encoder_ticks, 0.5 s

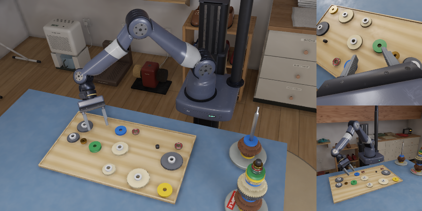R joints 58 53 70 47 73 60, 463 -358 88, 54 46 -71, 65 -76 1, 68. Torso joints 468. Base. Camera 1192 248 1017, -67 -29 -68, -34 94 -6
2714,2649,2842,2582,2880,2731,68,468,0,0,2048

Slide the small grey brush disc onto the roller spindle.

2757,2858,2446,2559,2999,2875,68,468,0,0,2048
